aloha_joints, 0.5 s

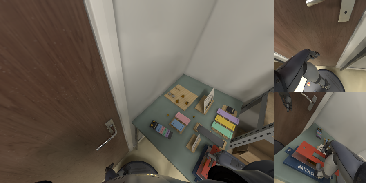R joints -48 10 53 113 93 -81 -89, 161 -401 60, 18 16 -97, 73 63 24, 26, tips 16 19 107, 17 75 108, 6 45 63, -10 43 56, -22 42 51. L joints -39 18 -53 122 125 84 -47, 166 87 -5, 29 -31 -91, -40 -90 18, 96, tips 15 12 123, 21 -106 124, 4 -106 125, -13 -107 122, -28 -104 102. Torso joints 846. Base. Camera 128 -6 695, 66 -4 -75, -7 -100 0
[-0.676, 0.308, -0.923, 2.129, 2.182, 1.462, -0.816, 1.00, 0.015, 0.012, 0.123, 0.021, -0.106, 0.124, 0.004, -0.106, 0.125, -0.013, -0.107, 0.122, -0.028, -0.104, 0.102, -0.842, 0.167, 0.927, 1.969, 1.624, -1.421, -1.545, 0.27, 0.016, 0.019, 0.107, 0.017, 0.075, 0.108, 0.006, 0.045, 0.063, -0.010, 0.043, 0.056, -0.022, 0.042, 0.051, 0.846, 0.000, 0.000, 0.000]

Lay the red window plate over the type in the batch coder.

[-0.676, 0.308, -0.924, 2.128, 2.181, 1.462, -0.816, 1.00, 0.015, 0.012, 0.123, 0.021, -0.106, 0.124, 0.004, -0.106, 0.125, -0.013, -0.107, 0.122, -0.028, -0.104, 0.102, -0.833, 0.166, 0.909, 1.947, 1.605, -1.410, -1.562, 0.11, 0.017, 0.031, 0.104, 0.018, 0.063, 0.104, 0.006, 0.045, 0.062, -0.010, 0.043, 0.055, -0.022, 0.042, 0.051, 0.846, 0.000, 0.000, 0.000]
